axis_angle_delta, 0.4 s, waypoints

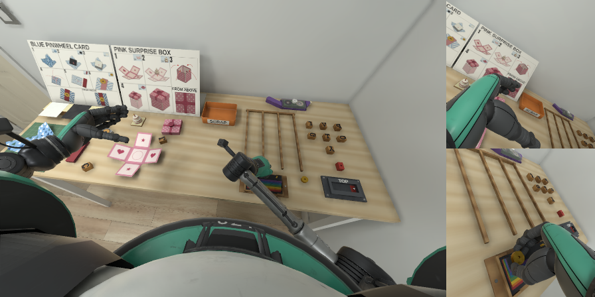R 353 -78 47, 1 -1 -100, 64 -77 1, 20, tips 15 29 124, 24 63 125, 6 65 125, -10 43 56, -22 42 51. L 350 321 285, 43 -84 -34, -90 -44 -3, 96, tips 15 12 123, 21 -106 124, 4 -106 125, -13 -107 122, -28 -104 102. Base. Camera 81 9 618, 55 7 -84, 12 -99 0

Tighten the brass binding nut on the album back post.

right position: 0.0 -0.2 0.0; rotation: -0.01 0.01 1.00 39.2; gripper: 2.6; thumb: 0.0 -0.4 0.0; index: 0.0 0.4 0.0; middle: 0.0 0.3 0.0; ring: 0.0 0.0 0.0; little: 0.1 -0.1 0.0
left position: 0.0 0.0 0.0
base: 0.0 0.0 0.0
